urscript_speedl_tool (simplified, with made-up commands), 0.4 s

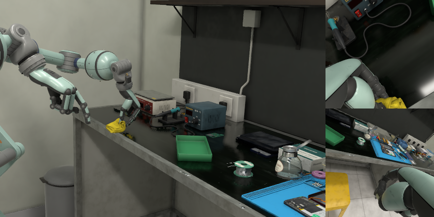R -240 268 946, 1 100 0, 99 -1 -10, 0, tips 33 78 94, 29 109 121, 5 40 64, -10 38 59. L -135 429 1516, -36 90 -24, -75 -43 -50, 3, tips 10 -34 125, 23 -50 125, 6 -54 126, -10 -43 56. Camera 460, 1 23 97, 100 -4 0

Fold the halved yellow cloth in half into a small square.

right: speedl(in_tool([0.000, 0.000, 0.000, 0.00, 0.00, 0.00]), a=5)
right: rq_move(255)
right: set_thumb([0.000, 0.000, 0.000])
right: set_index([0.000, 0.000, 0.000])
right: set_middle([0.000, 0.000, 0.000])
right: set_ring([0.000, 0.000, 0.000])
left: speedl(in_tool([0.001, -0.075, -0.035, 0.00, 0.00, 0.00]), a=5)
left: rq_move(255)
left: set_thumb([0.000, 0.000, 0.000])
left: set_index([0.000, 0.000, 0.000])
left: set_middle([0.000, 0.000, 0.000])
left: set_ring([0.000, 0.000, 0.000])
